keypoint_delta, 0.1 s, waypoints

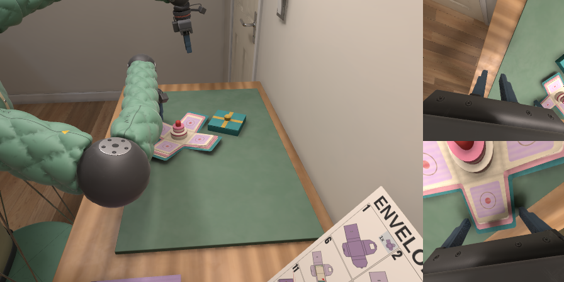R -213 558 866, 1 100 0, -44 0 -90, 107. L -95 401 1209, 13 99 3, 20 0 -98, 27. Base. Camera 586, 0 59 81, 100 0 0

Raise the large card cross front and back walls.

R500460500499500500501500500 L477510466510497489502503487 B500500500
